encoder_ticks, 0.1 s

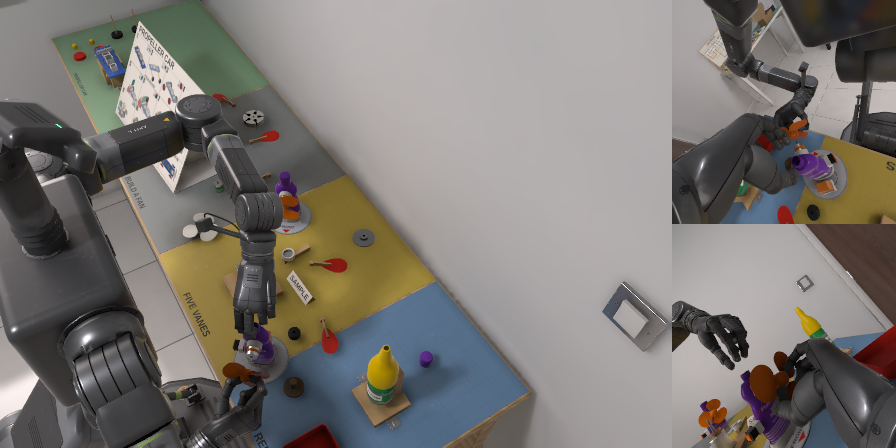R joints 4 61 -95 119 71 90 14, 210 -175 98, 69 73 2, 66 -63 41, 10, tips 16 28 107, 19 61 108, 6 45 63, -10 43 56, -22 42 50. L joints 85 12 -87 108 105 -62 -36, 256 -109 182, 0 0 -100, 59 80 -1, 37, tips 16 -21 124, 24 -73 125, 6 -73 125, -10 -41 66, -21 -39 59. Torso joints 315. Base. Camera 97 -693 1168, 33 55 -77, 86 -51 0
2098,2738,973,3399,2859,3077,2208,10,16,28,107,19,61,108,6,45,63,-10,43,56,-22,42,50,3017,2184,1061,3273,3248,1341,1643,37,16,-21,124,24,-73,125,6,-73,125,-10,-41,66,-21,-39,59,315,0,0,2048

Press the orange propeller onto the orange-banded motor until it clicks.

2100,2738,974,3400,2861,3075,2208,0,15,31,104,20,53,103,6,45,63,-10,43,56,-22,42,50,3017,2184,1061,3273,3248,1341,1643,37,16,-20,124,24,-72,126,6,-72,125,-10,-41,66,-21,-39,58,315,0,0,2048
